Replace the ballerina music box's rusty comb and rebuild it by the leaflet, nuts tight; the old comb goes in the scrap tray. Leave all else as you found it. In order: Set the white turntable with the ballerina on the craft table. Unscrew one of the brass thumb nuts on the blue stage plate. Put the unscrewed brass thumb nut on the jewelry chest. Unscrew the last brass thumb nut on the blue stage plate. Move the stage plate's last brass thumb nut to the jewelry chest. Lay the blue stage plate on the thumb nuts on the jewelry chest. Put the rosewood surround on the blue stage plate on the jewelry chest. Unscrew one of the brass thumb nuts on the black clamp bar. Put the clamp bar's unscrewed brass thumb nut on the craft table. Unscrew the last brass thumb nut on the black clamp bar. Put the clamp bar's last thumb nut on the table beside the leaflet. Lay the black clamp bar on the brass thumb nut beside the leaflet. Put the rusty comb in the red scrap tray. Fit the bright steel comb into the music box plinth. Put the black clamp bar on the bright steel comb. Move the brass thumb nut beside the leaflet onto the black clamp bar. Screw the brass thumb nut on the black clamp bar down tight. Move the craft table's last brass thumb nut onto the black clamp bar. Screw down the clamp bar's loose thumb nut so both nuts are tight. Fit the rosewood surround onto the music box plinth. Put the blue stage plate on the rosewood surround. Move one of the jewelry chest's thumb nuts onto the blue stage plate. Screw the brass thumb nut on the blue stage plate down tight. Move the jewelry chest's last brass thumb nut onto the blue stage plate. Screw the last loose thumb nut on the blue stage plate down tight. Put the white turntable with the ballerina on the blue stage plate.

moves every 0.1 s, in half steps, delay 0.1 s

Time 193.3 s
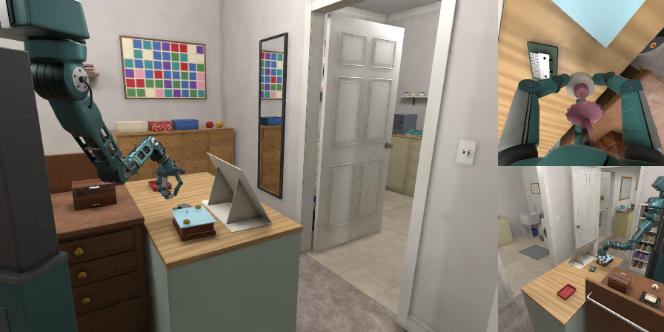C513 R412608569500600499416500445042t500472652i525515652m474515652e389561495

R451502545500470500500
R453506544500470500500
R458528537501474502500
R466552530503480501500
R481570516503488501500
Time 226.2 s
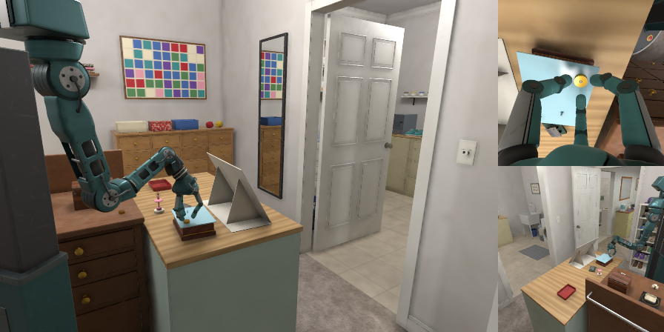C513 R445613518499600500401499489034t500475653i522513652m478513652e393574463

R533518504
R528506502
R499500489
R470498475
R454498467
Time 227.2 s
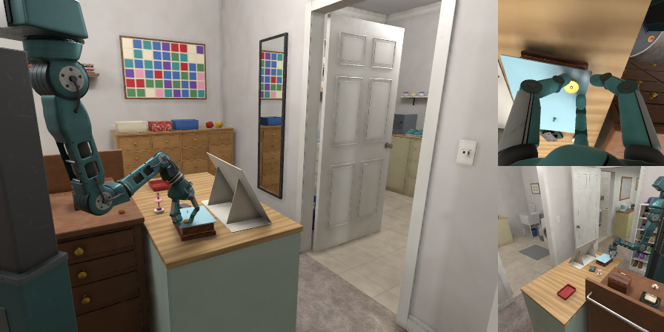C513 R441616517501600500401501490036t500471654i522513652m478512652e391574459

R488502539t500505498
R494498514t500502499
hold
hold
hold
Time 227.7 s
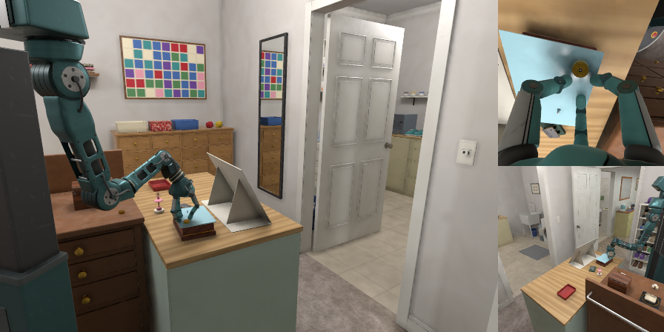C513 R440616524501600500401501489033t500475652i522513652m478512652e393573465

hold
R501502502
R501502502
hold
hold
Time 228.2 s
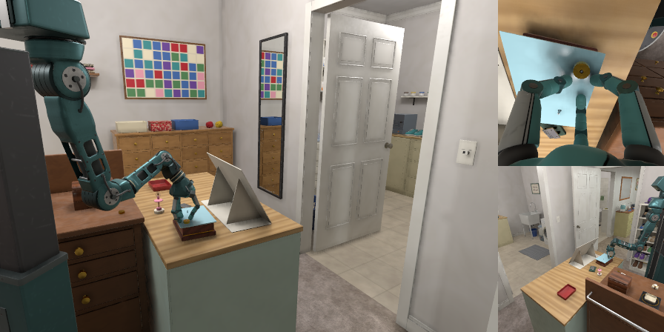C513 R440617524501600500401501489033t500475652i522513652m478512652e393573465

R521500489
R542500481
R552500478
R552498478
R517500476i494497498
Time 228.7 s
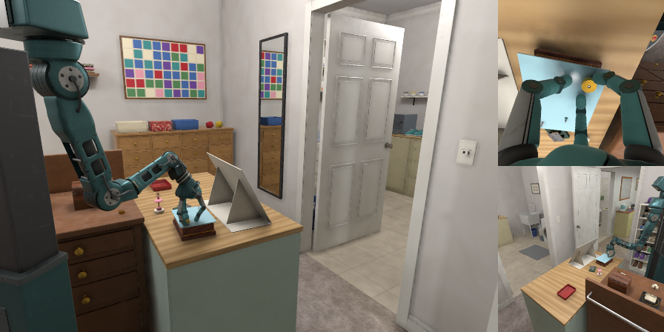C513 R448616520500600500401500489036t500475652i525515653m478512652e395573464

R477502471i497499499
R454500467i499500500
R452500466
R468500498m505497499
R487500536
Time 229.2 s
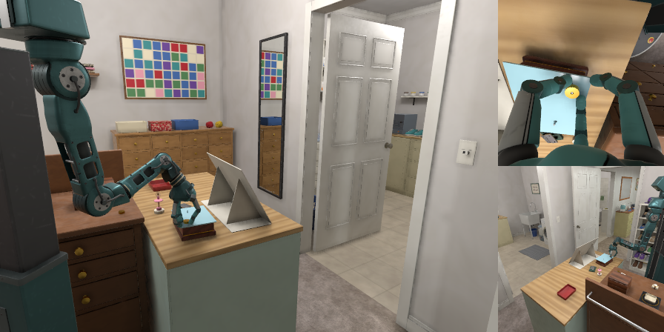C513 R442617513501600500401501489034t500475652i522513652m477513653e390575457

R496500555m501500500
R496502560
R513502529t500505499
R535498494t500501500
R548496476
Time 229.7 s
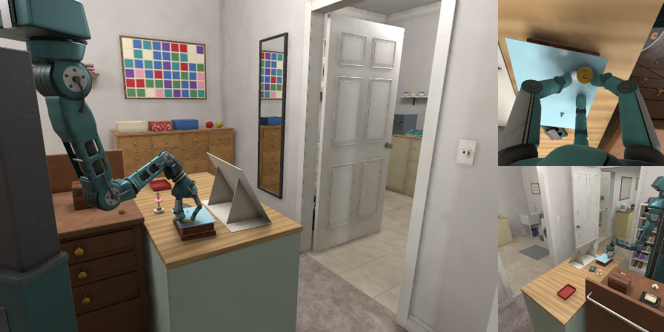C513 R443617523500600500401500489034t500475652i523513653m479512653e393573464

R554498473
R521500476i494497498
R480502474i497498499
R453500470i499500500
R450500467
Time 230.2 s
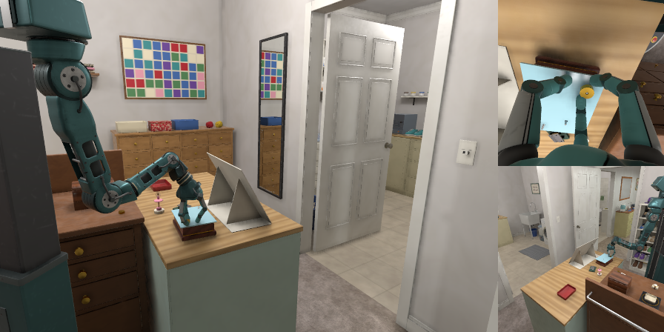C513 R447616516500600501401500489035t500475652i521512652m475514653e393574462

R466500495
R488500533
R496500555
R497502562t500504499
R512502532t500506499
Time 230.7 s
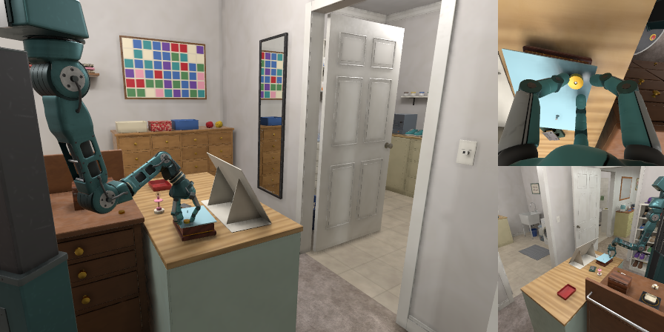C513 R442616520501600500401501490036t500471653i522513652m478513653e392574461

R533498495t500502499
R547496474
R553496471t500499500
R523500475
R480502474
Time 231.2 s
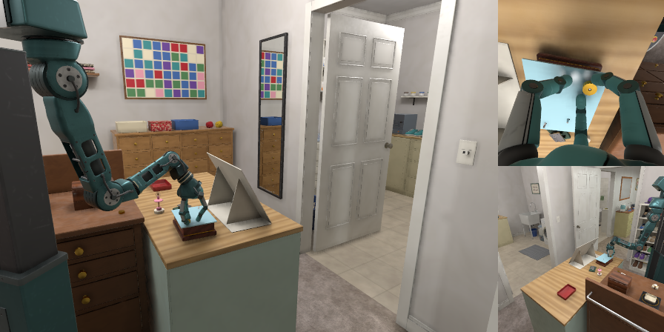C513 R450616518500600500401501489035t500475652i523513653m478513653e395573464

R454502471
R451500469
R467498496
R488498533
R497502557
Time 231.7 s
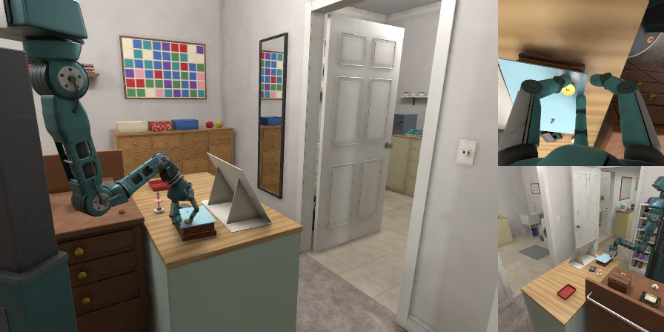C513 R441616514501600500401501490036t500472653i522513653m478513653e390575457

R498502564t500505499
R512502532t500507498
R531498495t500503499
R546498475t500500499
R553496471t500499501
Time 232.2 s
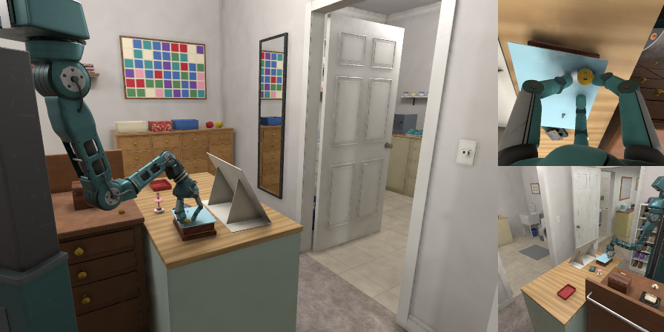C513 R445617522500600499401500489035t500476652i525514653m478513653e394573465

R523498475t500499501
R482502473
R456502471
R451500469
R467498496
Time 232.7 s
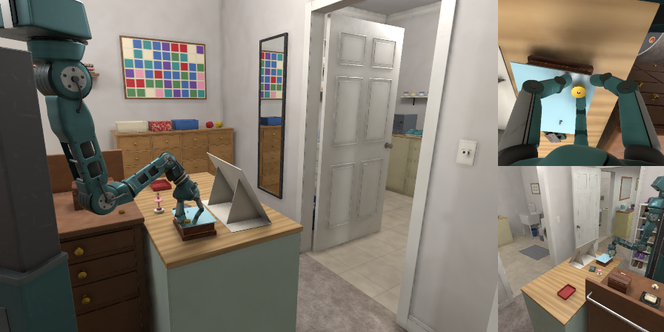C513 R444617514501600500401501489035t500475653i522513653m476514653e392574459

R488500533
R497502557t500501499
R497502564
R510502533t500506498
R531498495
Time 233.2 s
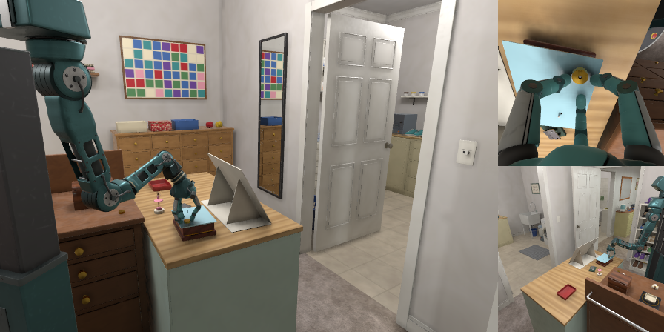C513 R442617523501600500401501489034t500474653i522513653m478513653e392574463

R547496474t500501500
R553496471t500499500
R523500475
R480502474
R454500471
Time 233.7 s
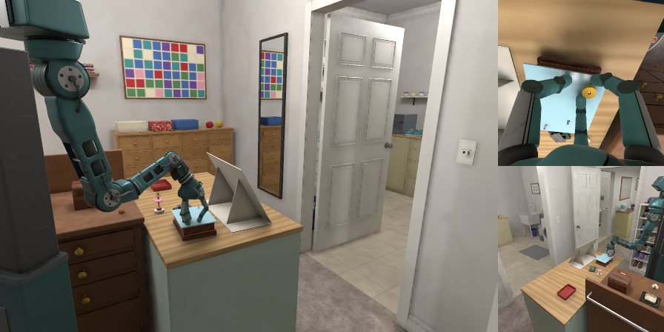C513 R449616517500600501401500489035t500475652i522513653m477513653e395573463

R451500469
R467498496
R488500533
R497500557t500501500
R498502564t500505499
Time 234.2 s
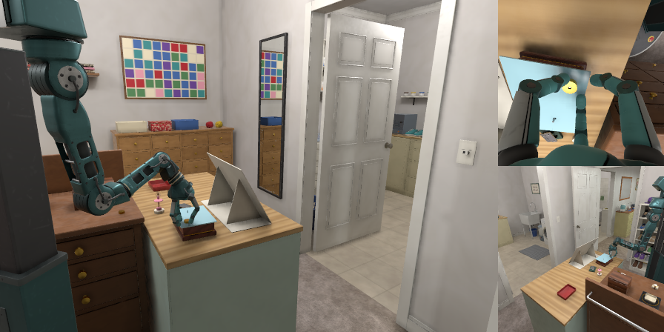C513 R442616516501600500401501490038t500469654i522513653m478513653e391574459

R510502533t500507498
R531498495t500503499
R547498474t500501500
R553496471t500499501
R523498475
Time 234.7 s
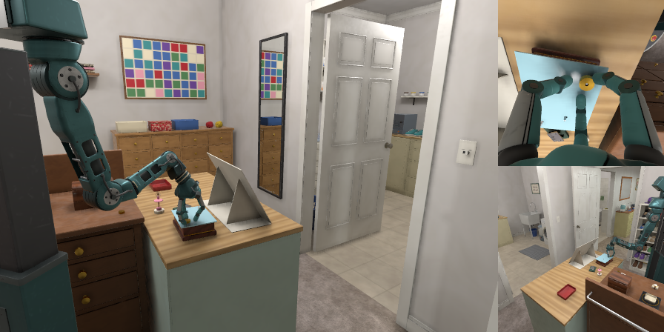C513 R448616520501600500401500489036t500476652i525515654m478513653e395573464

R480502474t500499500
R454502471
R451500469
R467498496
R488500533
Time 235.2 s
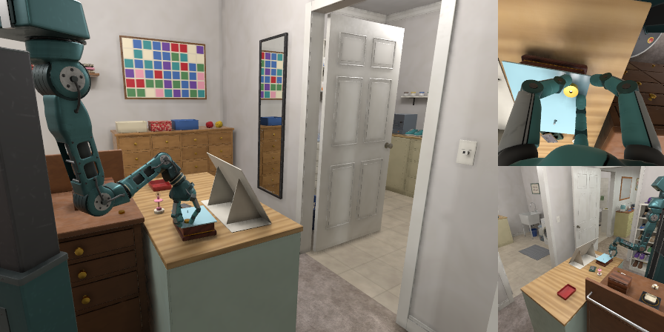C513 R442616513501600500401501489035t500474653i522513653m478513653e390575457

R497502557
R497502562t500505499
R510502533t500507498
R531498495t500503499
R547496474t500500499
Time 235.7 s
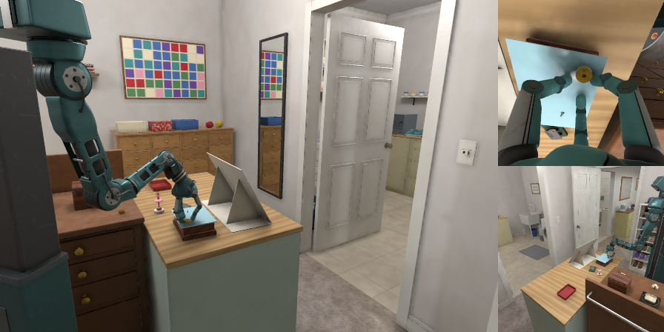C513 R443617523500600500401500489034t500475652i522513653m478513653e393573464

R552496474t500499501
R515502486t500499501
R470508495
R463506498
hold
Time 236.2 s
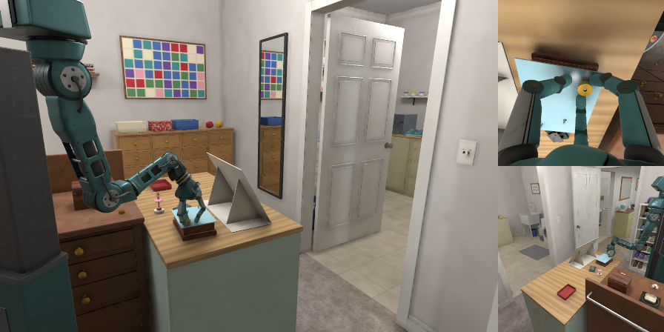C513 R446617518500600500401500489034t500475653i522513653m478513653e393574462

hold
R501500497
Rt500504500i498499500m503499500
Rt500506500i496497500m504497500
Rt500506500
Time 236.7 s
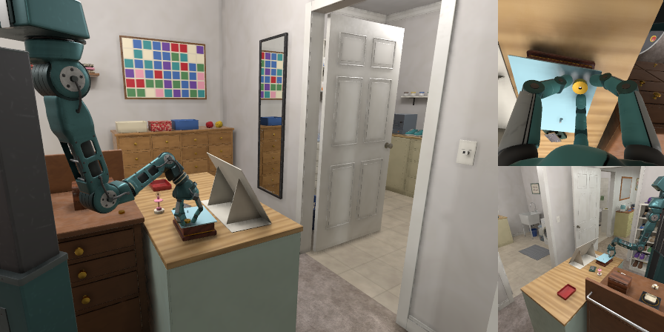C513 R445617518501600500401501489031t500477653i521512653m479512653e392574461

Rt500506500i496497500m505497500
Rt500501500i495497500m505497500
Rt500501499m505497500
Ri495497500m505497500
Rt500506498i497498498m503498498
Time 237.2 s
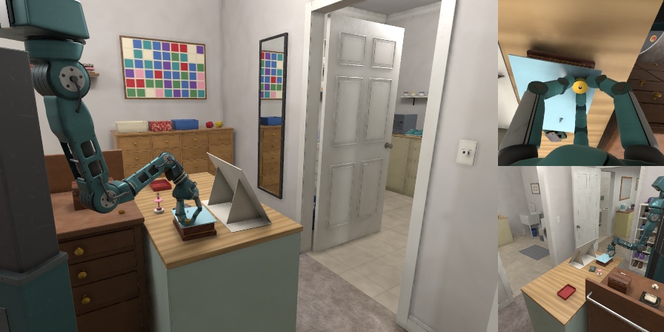C513 R445617518501600500401501489021t500479653i516509653m485509653e393574462

Rt500510497i493496496m507496496
Rt500513495i489493493m511493493
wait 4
R497500499
hold
hold
R497498499501490502500
R497498499500482500500
